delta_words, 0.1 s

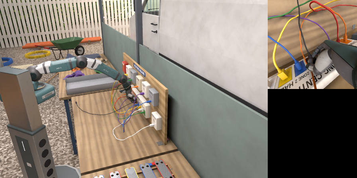R -17 848 1645, 68 64 -37, -27 68 68, 3, tips 20 32 107, 18 56 110, 7 45 62. Base. Camera 964, -2 40 92, 100 4 0

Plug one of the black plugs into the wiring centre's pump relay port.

R right 5 up 1 tipaway 0 close 3t499512493i504484490m500500500 B500500500
